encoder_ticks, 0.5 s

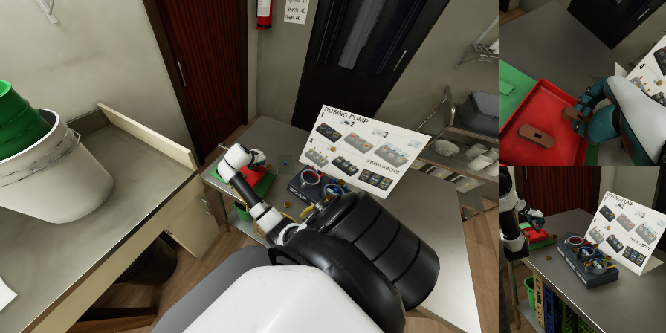R joints 10 9 97 -31 -94 69, 431 -396 72, 2 -8 -100, 25 -96 9, 11, tips 16 33 124, 24 59 125, 6 59 125, -10 43 56, -22 41 51. Torso joints 444. Base. Head -40 50. Camera 50 -53 683, 49 -41 -77, -64 -77 0
2166,2153,3146,1691,980,2832,11,16,33,124,24,59,125,6,59,125,-10,43,56,-22,41,51,444,0,0,2048,1593,2616

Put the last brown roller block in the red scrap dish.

2156,2145,3076,1683,1044,2879,0,18,52,117,22,50,122,6,52,120,-10,43,56,-21,41,52,444,0,0,2048,1593,2616
